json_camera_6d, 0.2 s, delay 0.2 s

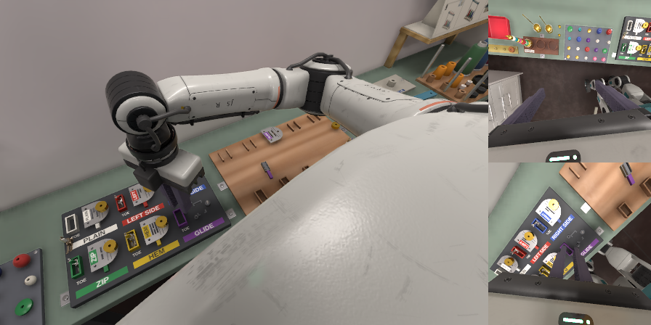R -134 86 496, 0 61 79, 90 35 -27, 19. L -505 241 75, 0 61 79, 74 -53 41, 128. Base. Head -42 52. Camera 511, 0 -61 -79
{"right": {"position": [-0.134, 0.086, 0.496], "rotation": [0.445, -0.705, 0.551, 0.895, 0.353, -0.271], "gripper": 0.019}, "left": {"position": [-0.505, 0.241, 0.075], "rotation": [-0.672, -0.585, 0.454, 0.740, -0.531, 0.412], "gripper": 0.128}, "base": [0.000, 0.000, 0.000], "head": [-0.735, 0.909]}

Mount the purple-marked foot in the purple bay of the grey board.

{"right": {"position": [-0.031, 0.043, 0.529], "rotation": [0.183, -0.776, 0.604, 0.983, 0.144, -0.113], "gripper": 0.019}, "left": {"position": [-0.504, 0.241, 0.074], "rotation": [-0.672, -0.585, 0.454, 0.740, -0.531, 0.413], "gripper": 0.128}, "base": [0.000, 0.000, 0.000], "head": [-0.735, 0.909]}
